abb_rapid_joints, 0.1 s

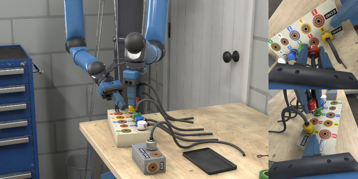R joints -44 -3 90 22 -30 154, 429 174 70, 49 71 -50, 83 -56 1, 0. L joints 5 11 102 0 -112 75, 491 248 115, 3 0 -100, -98 17 -3, 30. Torso joints 754. Camera 2011 809 608, -90 -33 -27, -35 94 0
T_ROB_R: MoveAbsJ [-43.5,-2.7,89.9,21.6,-29.8,154.4], vmax, fine, tool0;
T_ROB_R: g_MoveTo 0.0;
T_ROB_L: MoveAbsJ [4.8,10.6,102.2,0.3,-111.5,75.4], vmax, fine, tool0;
T_ROB_L: g_MoveTo 30.4;
Set_torso [753.7];

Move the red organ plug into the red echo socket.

T_ROB_R: MoveAbsJ [-43.6,-1.8,86.8,20.7,-31.3,155.1], vmax, fine, tool0;
T_ROB_R: g_MoveTo 1.2;
T_ROB_L: MoveAbsJ [4.5,9.4,111.6,0.2,-113.7,80.5], vmax, fine, tool0;
T_ROB_L: g_MoveTo 14.8;
Set_torso [752.2];
